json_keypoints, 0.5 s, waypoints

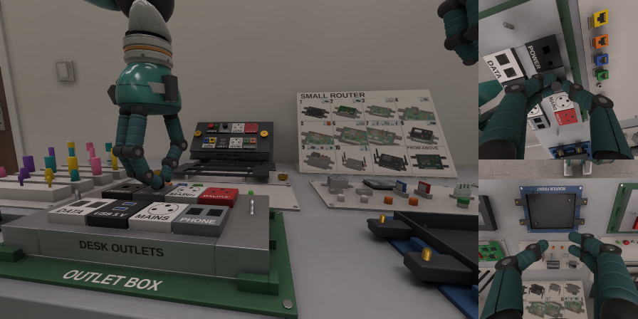R 414 -231 216, 0 0 -100, 0 100 0, 30, tips 0 -24 146, 12 23 147, -12 23 147. L 450 158 67, 2 0 -100, 93 -36 2, 8, tips 0 13 145, 12 -11 146, -12 -14 146. Base. Camera 184 10 133, 98 11 -16, 11 -99 0
{"right": {"points": [413.9, -230.6, 335.7, 413.9, -255.7, 215.7, 414.0, -205.3, 215.8], "thumb": [0.0, -24.1, 145.6], "index": [11.5, 23.5, 146.7], "middle": [-11.5, 23.5, 146.7]}, "left": {"points": [447.7, 158.7, 186.8, 462.7, 153.3, 67.0, 436.4, 163.4, 66.6], "thumb": [0.0, 13.0, 144.8], "index": [11.5, -10.7, 145.7], "middle": [-11.5, -13.8, 145.7]}, "base": [0.0, 0.0, 0.000]}

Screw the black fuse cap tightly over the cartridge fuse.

{"right": {"points": [413.8, -230.8, 335.8, 413.8, -256.0, 215.7, 413.9, -205.3, 215.8], "thumb": [0.0, -24.3, 145.6], "index": [11.5, 23.0, 147.0], "middle": [-11.5, 23.0, 147.0]}, "left": {"points": [446.3, 158.3, 186.8, 446.8, 146.4, 66.9, 446.6, 166.4, 66.6], "thumb": [0.0, 4.1, 141.8], "index": [11.5, -7.6, 144.6], "middle": [-11.5, -8.1, 144.2]}, "base": [-0.1, 0.0, 0.000]}
